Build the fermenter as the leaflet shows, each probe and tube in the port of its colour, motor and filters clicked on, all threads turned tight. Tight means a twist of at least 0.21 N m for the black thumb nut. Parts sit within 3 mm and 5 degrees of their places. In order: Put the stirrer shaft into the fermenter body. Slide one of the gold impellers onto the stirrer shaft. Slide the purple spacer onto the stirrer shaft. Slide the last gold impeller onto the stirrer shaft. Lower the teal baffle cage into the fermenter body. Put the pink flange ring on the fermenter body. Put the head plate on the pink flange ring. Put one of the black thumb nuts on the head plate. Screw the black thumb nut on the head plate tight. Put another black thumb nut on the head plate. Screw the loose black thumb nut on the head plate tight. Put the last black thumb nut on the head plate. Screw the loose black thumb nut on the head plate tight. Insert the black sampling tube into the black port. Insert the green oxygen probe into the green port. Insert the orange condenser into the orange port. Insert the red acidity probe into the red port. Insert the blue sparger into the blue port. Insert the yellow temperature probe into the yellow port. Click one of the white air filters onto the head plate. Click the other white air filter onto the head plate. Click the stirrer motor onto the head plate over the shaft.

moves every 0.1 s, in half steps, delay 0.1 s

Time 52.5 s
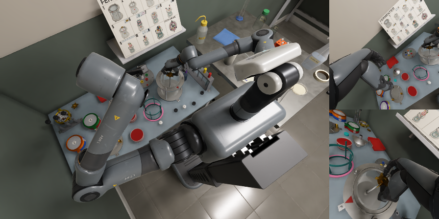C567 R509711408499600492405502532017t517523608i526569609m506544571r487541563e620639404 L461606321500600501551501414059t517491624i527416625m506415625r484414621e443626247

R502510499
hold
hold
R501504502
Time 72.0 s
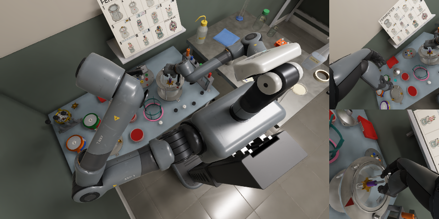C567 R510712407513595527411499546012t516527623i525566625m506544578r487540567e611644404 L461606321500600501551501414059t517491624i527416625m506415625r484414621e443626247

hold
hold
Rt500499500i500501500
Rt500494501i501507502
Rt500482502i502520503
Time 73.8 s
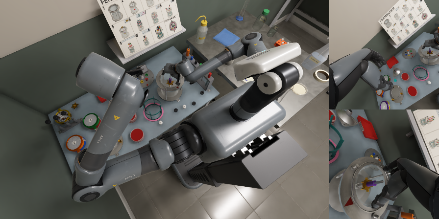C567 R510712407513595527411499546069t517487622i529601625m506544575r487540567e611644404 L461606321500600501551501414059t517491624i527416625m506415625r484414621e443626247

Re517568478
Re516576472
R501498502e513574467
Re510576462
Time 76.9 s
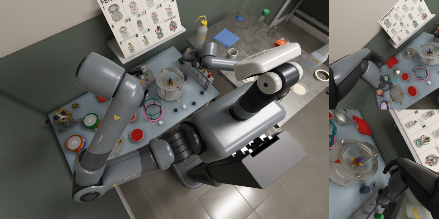C567 R541698421509598517411500546032t517513611i527579612m506544575r487540567e642668382 L461607321500600501551501414059t517491624i527416625m506415625r484414621e443626247

R597472530491500505500t500502497i500500498m500500499r500500501
R598472528490500503500t500502500i500496497r500500499e569444456
R599472529490502503500t500504501i499493495m500500497r500500497e560450452
R598472528490502503500t500499499i500500498m500500501r500501500e552458450
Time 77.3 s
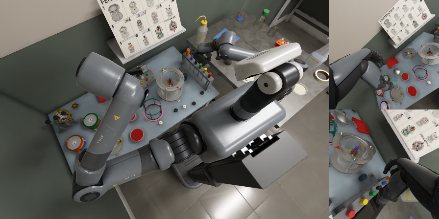C567 R562692427505599511411499546028t517515609i527577611m506544574r487540566e660655373 L461606321500600501551501414059t517491624i527416625m506415625r484414621e443626247

R600470524490500503500t500501499i500501500m500500501r500500501e543472447
R602468518490500503500t500497498i500504499e533490446
R602468511490500503500
R599462499490500503500i500501499
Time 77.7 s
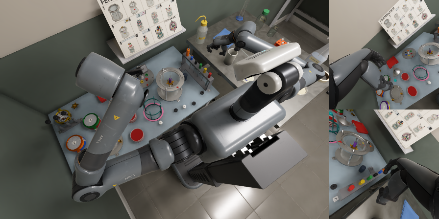C567 R584685431501600504411499546028t517516608i527577610m506544575r487540567e670649361 L461606321500600501551501414059t517491624i527416625m506415625r484414621e443626247

R594456486
R584454469
R573454454497502499500
R558462456
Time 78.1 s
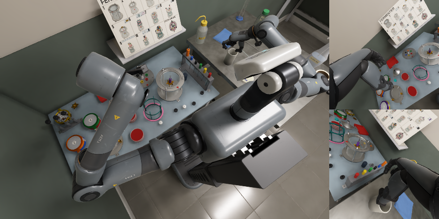C567 R603676427499600501411499546030t517515608i527578609m506544575r487540567e674653348 L461606321500600501551501414059t517491624i527416625m506415625r484414621e443626247

R543474467
R522488482
hold
hold
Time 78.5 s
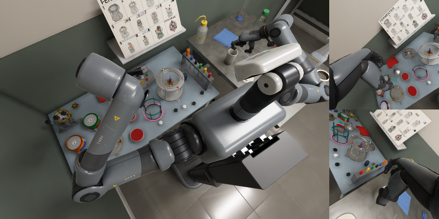C567 R611671420499600501411499547030t517515608i527578609m506544575r487540567e674656340 L461606321500600501551501414059t517491624i527416625m506415625r484414621e443626247

R499500503499500498500
R500500500
hold
B499500505
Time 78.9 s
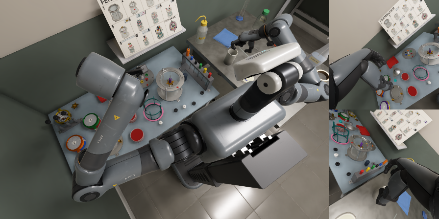C567 R610671421500600500411500546030t517515608i527578609m506544575r487540567e674656340 L461606321500600501551501414059t517491624i527416625m506415625r484414621e443626247

B498500515
B497500528
L498500497 B495500539
R497498499 B494500547
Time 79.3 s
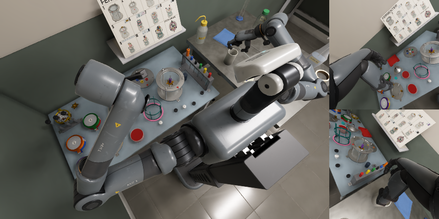C567 R604671422500600500409500542030t517515608i527578609m506544575r487540567e673656344 L460606314500600501555501417059t517491624i527416625m506415625r484414621e445626241

L500500496 B493500555
B492500563
R500500500 B491499568
R499500498 L501498497 B491499574
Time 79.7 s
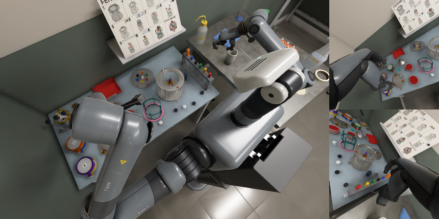C567 R581671424500600500403500525030t517515608i527578609m506544575r487540567e664656358 L459607292500600501569501428059t517491624i527416625m506415625r484414621e456627220

B491499576
B490499578
R500500500500498500500 B490499579
B490499578
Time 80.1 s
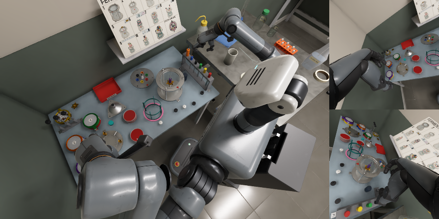C567 R551671419500600500400500502030t517515608i527578609m506544575r487540567e647656375 L463606263500600501584501446059t517491624i527416625m506415625r484414621e477627193

B490499575
L501500502 B491499570
B492499564
B493499557
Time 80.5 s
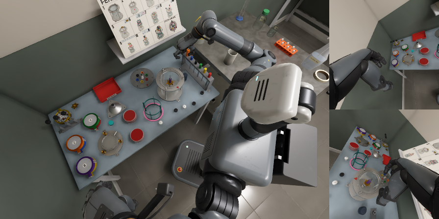C567 R525671409500600500402500479030t517515608i527578609m506544575r487540567e628656387 L474606237499600501594501466059t517491624i527416625m506415625r484414621e503627171

B493499549
R501500502 L499500503 B495500541
B496500531
R501500502500502500500 B497500520
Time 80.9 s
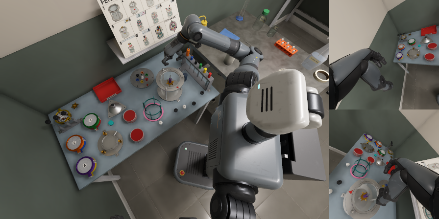C567 R509671399500600500406500465030t517515608i527578609m506544575r487540567e613656393 L484606222499600501598501480059t517491624i527416625m506415625r484414621e524627160

B499500509
R502500503 L499500503 B503500506
B510500512
B519500525
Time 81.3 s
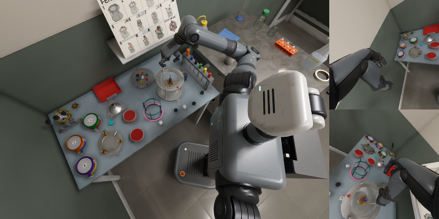C567 R506671398500600500407500463030t517515608i527578609m506544575r487540567e609656394 L485606219499600501599501483059t517491624i527416625m506415625r484414621e529627158

R492502498 B528501538
L489504497 B535501550
R489502497 B542502557
B548503564
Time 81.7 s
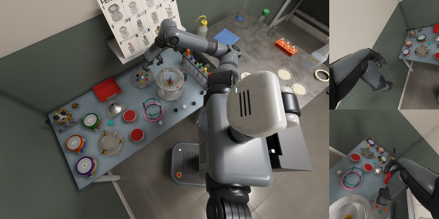C567 R479671390500600500412500452030t517515608i527578609m506544575r487540567e586656398 L480606210499600500600501494059t517491624i527416625m506415625r484414621e530627155

R498500497 L498500497 B553504571
L498500497 B557504574
B559504576
B560505578
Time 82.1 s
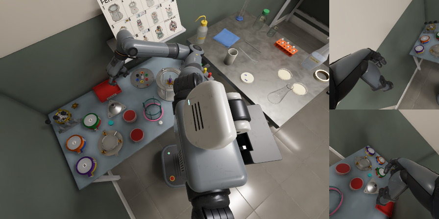C567 R440671371500600500423500437030t517515608i527578609m506544575r487540567e538656398 L474606195499600500599501513059t517491624i527416625m506415625r484414621e534627149

B559505578
R501498497 B557505573
B554504567
B549503561
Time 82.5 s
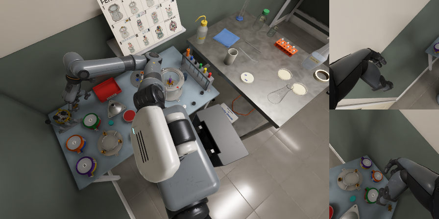C567 R395671336500600500440500420030t517515608i527578609m506544575r487540567e484656387 L470607173499600500593501536059t517491624i527416625m506415625r484414621e540627143

R505498501 B543503554
B537503547
B530502537
R505498504 B521501524
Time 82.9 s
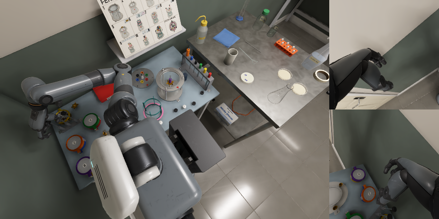C567 R366671301500600500457500410030t517515608i527578609m506544575r487540567e447656370 L471607155499600500584501554059t517491624i527416625m506415625r484414621e545627140

B512501513
R505498509 L502498508
hold
hold
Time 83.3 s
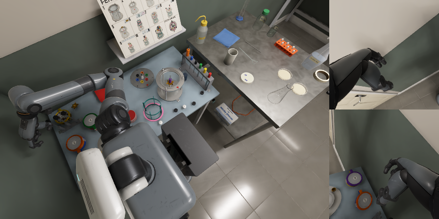C567 R361671295500600500459500409030t517515608i527578609m506544575r487540567e437656364 L470607152499600500583501556059t517491624i527416625m506415625r484414621e545627139

hold
hold
hold
hold
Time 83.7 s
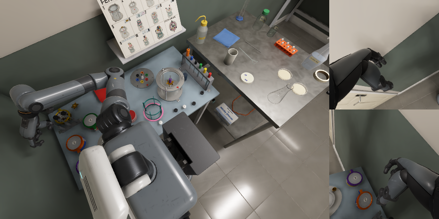C567 R362671295500600500459500409030t517515608i527578609m506544575r487540567e438656364 L471606153499600500583501556059t517491624i527416625m506415625r484414621e546626139

hold
hold
hold
R489514516500506500500 B500500500
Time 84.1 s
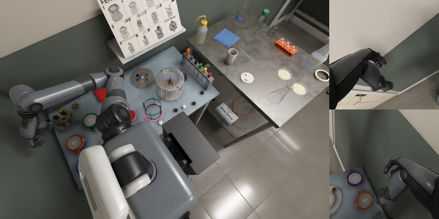C567 R362671295500600500460500409030t517515608i527578609m506544575r487540567e437656364 L471606153499600500583501556059t517491624i527416625m506415625r484414621e546626139

R477530535500514500500
R466544553500522500500
R461554567500528500500
R460558573500532500500
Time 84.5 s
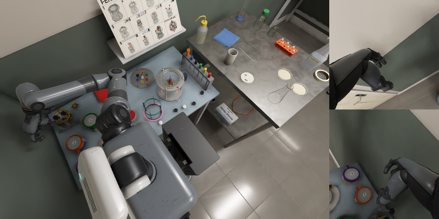C567 R356678303500600500448500414030t517515608i527578609m506544575r487540567e440658364 L471607152499600500583501556059t517491624i527416625m506415625r484414621e546626139

R461560575500532500500
R462558576501532502500
R462558576501534502500
R464554577500536500500e512508497
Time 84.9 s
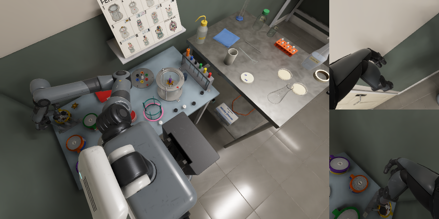C567 R347691320500600500429500430030t517515608i527578609m506544575r487540567e446661363 L471607152499600500583501556059t517491624i527416625m506415625r484414621e546626139

R467552578500538500500
R470550574501536502500
R469550570501536502500
R470552567501538502500
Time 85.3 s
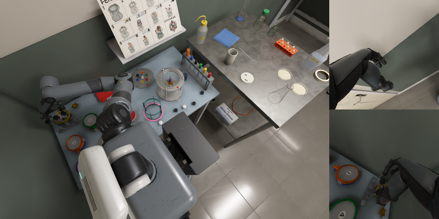C567 R340703337500600499412500452030t517515608i527578609m506544575r487540567e448664362 L471606153499600500583501556059t517491624i527416625m506415625r484414621e546627139

R469556565501538502500
R469564565500536500500
R468570563500536500500
R471576561501536502500
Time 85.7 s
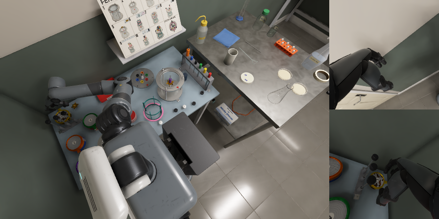C567 R334716352501600499402501478030t517515608i527578609m506544575r487540567e446668359 L471607152499600500583501556059t517491624i527416625m506415625r484414621e546627139

R475582559501536502500
R480584556501534502500
R483586554501532502500
R488586549501532502500
